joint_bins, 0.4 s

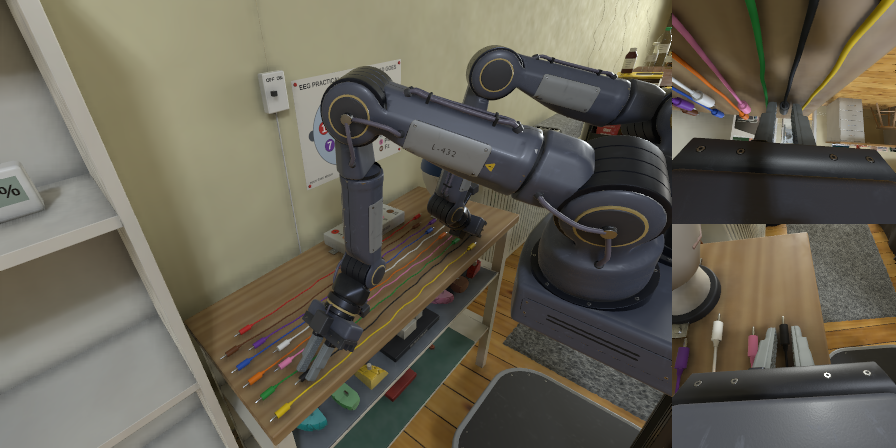R joints -37 84 -16 95 -49 57 -12, 387 -147 15, 0 -74 -67, -100 0 0, 18. L joints 18 64 -15 105 -110 51 -7, 381 492 15, 0 74 -67, -100 0 0, 18. Torso joints 555. Base. Camera -1 703 577, 66 -56 -50, -68 -73 -9

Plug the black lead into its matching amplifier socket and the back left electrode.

128 128 128 128 128 128 128 0 129 129 128 127 128 127 127 1 128 128 128 128
